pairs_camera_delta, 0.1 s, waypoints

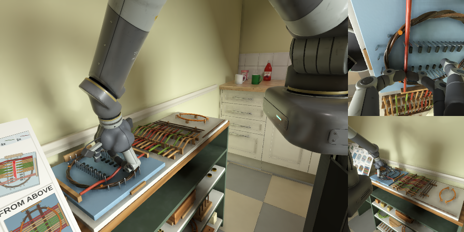R -168 159 609, 1 81 58, -81 -34 47, 1, tips 0 -13 158, 30 95 176, 0 11 160, -30 95 176. Base. Camera 390, -4 -95 -31

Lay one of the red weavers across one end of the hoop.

position x=-1 y=+0 z=-1 rotation rx=-0.4 ry=-0.5 rz=+0.6 grip=+6 thumb thumb_x=+0 thumb_y=-3 thumb_z=+0 index index_x=+0 index_y=+0 index_z=+0 middle middle_x=+0 middle_y=+2 middle_z=+0 ring ring_x=+0 ring_y=+0 ring_z=+0 | base forward=+0 left=+0 turn_left=+0.0
